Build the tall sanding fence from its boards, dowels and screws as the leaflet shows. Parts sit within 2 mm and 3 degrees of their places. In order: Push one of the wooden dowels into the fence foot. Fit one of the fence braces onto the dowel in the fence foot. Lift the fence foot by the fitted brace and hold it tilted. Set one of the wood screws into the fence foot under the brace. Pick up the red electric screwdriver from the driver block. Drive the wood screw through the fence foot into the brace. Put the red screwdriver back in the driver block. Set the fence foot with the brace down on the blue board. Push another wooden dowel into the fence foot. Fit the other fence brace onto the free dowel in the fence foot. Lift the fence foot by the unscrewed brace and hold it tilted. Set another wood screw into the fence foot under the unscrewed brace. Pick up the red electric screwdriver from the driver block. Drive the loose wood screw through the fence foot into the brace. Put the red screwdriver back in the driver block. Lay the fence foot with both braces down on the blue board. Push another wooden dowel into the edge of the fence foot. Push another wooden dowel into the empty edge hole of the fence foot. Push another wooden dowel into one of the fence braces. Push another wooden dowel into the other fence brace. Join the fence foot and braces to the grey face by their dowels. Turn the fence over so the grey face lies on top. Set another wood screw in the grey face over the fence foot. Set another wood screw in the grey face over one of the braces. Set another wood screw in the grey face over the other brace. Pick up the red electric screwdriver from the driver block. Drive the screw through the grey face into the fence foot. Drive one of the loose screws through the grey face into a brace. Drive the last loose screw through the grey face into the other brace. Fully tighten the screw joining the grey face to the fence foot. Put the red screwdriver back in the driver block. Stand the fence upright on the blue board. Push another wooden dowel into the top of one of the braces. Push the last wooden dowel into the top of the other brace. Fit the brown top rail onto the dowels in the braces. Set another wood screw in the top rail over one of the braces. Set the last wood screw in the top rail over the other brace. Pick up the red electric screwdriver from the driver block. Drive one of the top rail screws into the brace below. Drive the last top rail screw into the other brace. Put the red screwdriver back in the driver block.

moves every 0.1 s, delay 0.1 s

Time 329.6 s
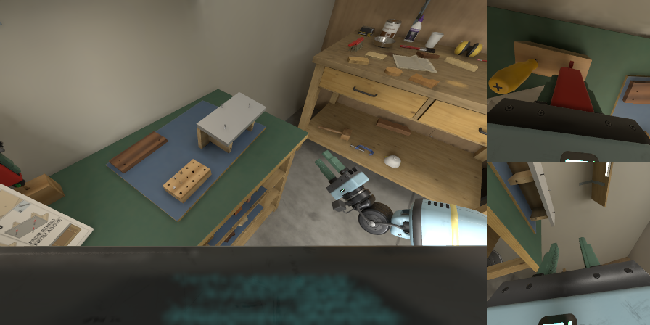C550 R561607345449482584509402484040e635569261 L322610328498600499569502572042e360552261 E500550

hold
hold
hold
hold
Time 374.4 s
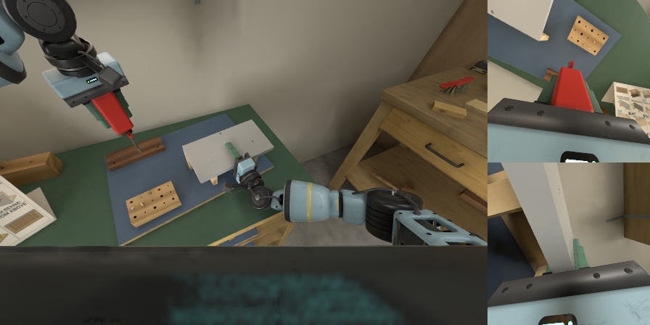C550 R486614363448483584508401485018e581594292 L424566338493599513433505426042e374529281 E500550

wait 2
R501488500
R501474500
R500458500e510483509
R499449500e508481511
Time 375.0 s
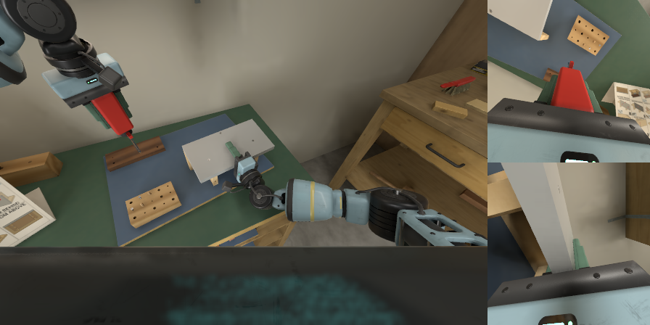C550 R486610362448486584507401488018e584593292 L424567338493599513433505426042e374529280 E500550

R499449499e508481510
R500451500e507481509
R500466500e503487505
Re500497501
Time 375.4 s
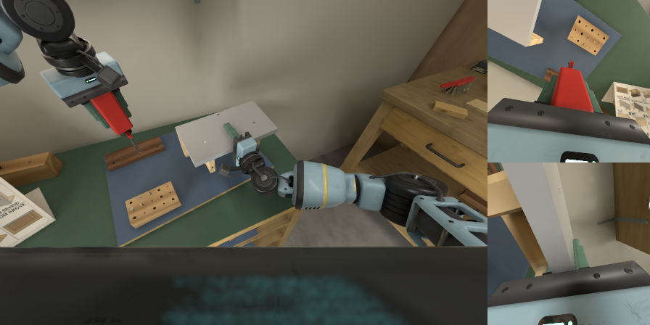C550 R486590363448485584507401487018e587584297 L424566338493599513433505426042e374529280 E500550

R500499499
hold
hold
B498503497
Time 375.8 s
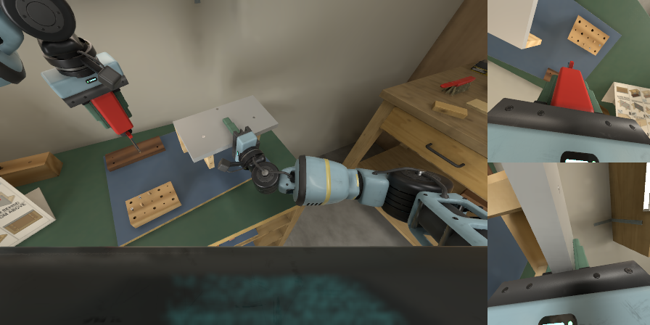C550 R486588363448485584507401487018e588582297 L424566338493599513433505426042e374529280 E500550

B495507493
B491513487
B488518482
B485522478
